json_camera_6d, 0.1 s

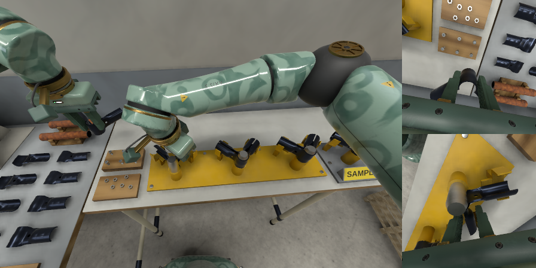R -58 55 439, 13 47 87, -78 -50 39, 25. L -293 -23 411, -1 57 82, -100 7 -6, 32. Base. Head 0 50. Camera 451, 0 -64 -77
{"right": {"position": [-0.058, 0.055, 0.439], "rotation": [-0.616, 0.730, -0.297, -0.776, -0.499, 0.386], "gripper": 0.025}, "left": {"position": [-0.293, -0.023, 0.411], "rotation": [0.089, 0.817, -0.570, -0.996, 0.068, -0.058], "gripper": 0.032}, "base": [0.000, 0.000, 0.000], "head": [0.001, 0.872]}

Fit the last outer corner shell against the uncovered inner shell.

{"right": {"position": [-0.055, 0.041, 0.423], "rotation": [-0.615, 0.730, -0.298, -0.777, -0.498, 0.385], "gripper": 0.025}, "left": {"position": [-0.290, -0.023, 0.410], "rotation": [0.089, 0.817, -0.569, -0.996, 0.068, -0.058], "gripper": 0.024}, "base": [0.000, 0.000, 0.000], "head": [0.002, 0.872]}
